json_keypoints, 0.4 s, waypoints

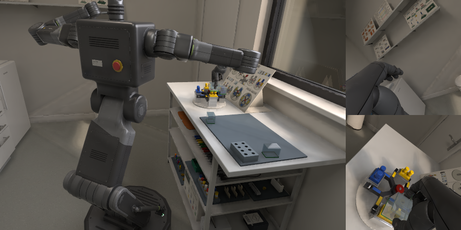R 507 -318 976, 0 0 -100, 89 46 0, 21, tips 16 22 124, 16 71 125, 7 45 63, -10 42 56, -22 42 51. L 377 501 1273, 33 47 -82, -47 -67 -57, 96, tips 15 12 123, 21 -106 124, 4 -106 125, -13 -107 122, -28 -104 102. Base. Camera -824 -607 1367, 84 35 -41, 40 -91 4
{"right": {"points": [506.7, -317.7, 1096.0, 488.6, -327.0, 976.0, 525.0, -308.2, 976.1], "thumb": [15.5, 21.8, 124.1], "index": [15.6, 70.8, 125.0], "middle": [6.7, 44.6, 62.6], "ring": [-10.4, 42.0, 56.4], "little": [-21.9, 41.9, 51.0]}, "left": {"points": [337.8, 444.7, 1371.1, 349.8, 461.7, 1239.5, 404.4, 539.8, 1305.7], "thumb": [15.1, 12.0, 123.1], "index": [21.1, -105.7, 124.2], "middle": [4.0, -106.2, 125.3], "ring": [-12.5, -106.9, 121.5], "little": [-28.1, -104.4, 102.2]}, "base": [0.0, 0.0, 0.000]}

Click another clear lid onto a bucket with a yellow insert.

{"right": {"points": [507.3, -317.9, 1063.3, 495.7, -323.7, 943.3, 518.9, -311.8, 943.3], "thumb": [17.5, 46.1, 117.7], "index": [18.6, 46.7, 117.9], "middle": [6.7, 44.6, 62.5], "ring": [-10.6, 42.2, 56.2], "little": [-21.2, 41.1, 51.7]}, "left": {"points": [337.8, 444.5, 1370.9, 350.0, 461.7, 1239.3, 404.5, 539.7, 1305.7]}, "base": [0.0, -0.1, 0.000]}
